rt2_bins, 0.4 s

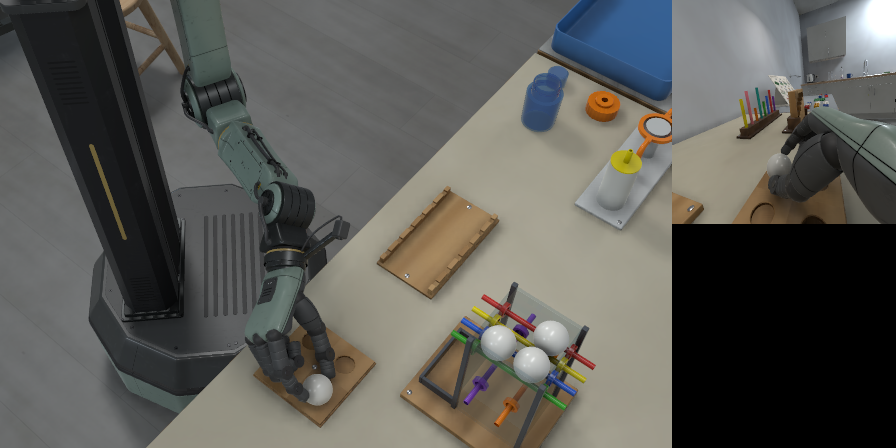R 226 -586 800, 39 -67 -64, -67 -68 31, 23, tips 19 27 149, 20 86 150, 8 52 90, -13 49 79. Base. Camera 217 -1129 1903, 5 59 -80, 100 -9 -1

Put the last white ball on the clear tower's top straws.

0 128 128 128 128 128 128 240 129 131 127 129 125 127 128 127 125 128 128 125 128 128 128
